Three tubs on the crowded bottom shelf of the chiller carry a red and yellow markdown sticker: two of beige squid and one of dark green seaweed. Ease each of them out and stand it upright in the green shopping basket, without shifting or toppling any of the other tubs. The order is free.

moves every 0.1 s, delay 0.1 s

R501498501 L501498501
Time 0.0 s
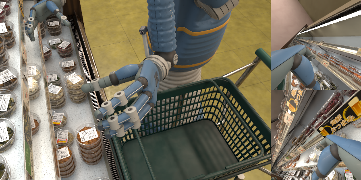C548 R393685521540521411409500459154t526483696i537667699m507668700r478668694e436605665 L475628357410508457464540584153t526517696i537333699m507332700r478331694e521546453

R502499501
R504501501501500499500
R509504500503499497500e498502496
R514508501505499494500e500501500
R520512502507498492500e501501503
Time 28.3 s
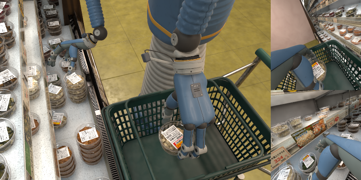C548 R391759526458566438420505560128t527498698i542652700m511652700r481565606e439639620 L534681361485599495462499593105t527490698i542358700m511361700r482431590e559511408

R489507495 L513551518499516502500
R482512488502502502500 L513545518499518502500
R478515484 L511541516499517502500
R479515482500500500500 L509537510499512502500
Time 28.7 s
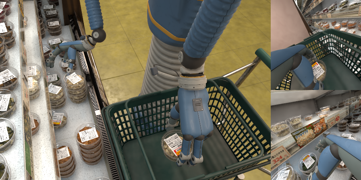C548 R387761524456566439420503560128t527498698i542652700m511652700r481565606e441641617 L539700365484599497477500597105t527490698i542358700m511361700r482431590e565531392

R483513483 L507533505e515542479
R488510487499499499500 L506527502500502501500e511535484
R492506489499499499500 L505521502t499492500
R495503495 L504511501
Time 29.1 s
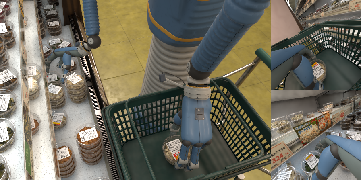C548 R381767518457566439420503560128t527498698i542652700m511652700r481565606e444644609 L541713367483598498487500599105t527490698i542358700m511361700r482431590e571545384

R499500497
L501499502
hold
hold
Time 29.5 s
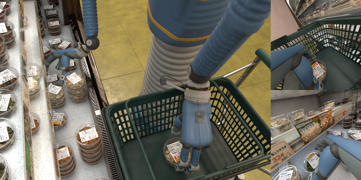C548 R379768516457566438420504560128t527498698i542652700m511652700r481565606e445645608 L542717367483598498487500599105t526490698i542358700m511361700r482431590e572549382

hold
Rt500504500i500496500m500495500 Lt500496500i499503500m500502500
Lt500499500i500500501m500500501
Rt500504500m500495500 Lt500501500i500498500m500498500
Rt500504500i500496500m500495500 Lt500503500i500497500m500497500
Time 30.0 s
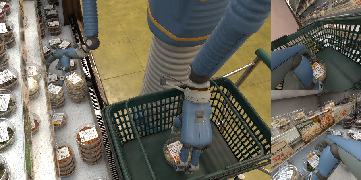C548 R379768516457566438420504560122t527501698i542649700m511648699r481565606e445645608 L542717367483598498487500599106t526491698i542358700m511360700r482431590e572549382

Rt500504500m500495500 Lt500504500i500496499m500496499
Rt500504500i500496500m500495500 Lt500508500i500493500m500492500r500502504
Rt500504500i500501500m500495500 L501498501t500515500i500487500m500485500r500502508
Rt500499500m500495500 Lt500514500i499492501m500486500r500502508
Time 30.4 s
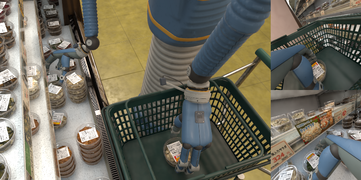C548 R379768516457566438420504560113t527505698i542645700m511642700r481565606e445645608 L542717367483598498487500599116t526496698i542352699m511355700r482431591e572549382

Rm500495500 Li500493500r500501509
Ri500501500m500495500 Lr500502508
Rm500495500 Li500498500r500502506
Rm500495500 Lr500501503
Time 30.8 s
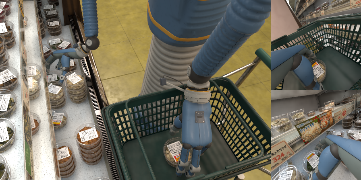C548 R379768516457566438420504560111t527505698i542647700m511636700r481565606e445645608 L542717367483598498487500599143t526510698i542341700m511341700r482434603e572549382

Rm501500500
Rt500504500i500499500m500499500r500500498 Lr500500501
Rt500508500i500497500m500498499r500500495
Rt500508500m500496499
Rt500508500i500496500m500494499r500500495
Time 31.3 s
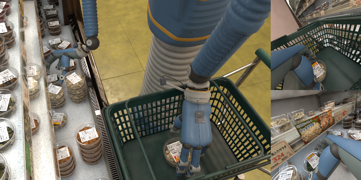C548 R379768516457566438420504560108t527507698i542646700m511634700r481565604e445645608 L542717367483598498487500599143t526510698i542340700m511341700r482435606e572549382

Ri500496500m500493499r500500495
Rt500508500i500496500r500501495
Rr500501496
Rr500501496
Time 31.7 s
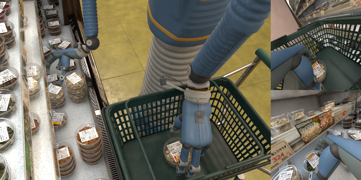C548 R379768516457566438420504560106t527507698i542644700m511634699r481565597e445645608 L542717367483598498487500599143t526510698i542340700m511341700r482435606e572549382

Rm500494500r500501496
L500494501
Rr500502497 L499486502
L496478501500498500500
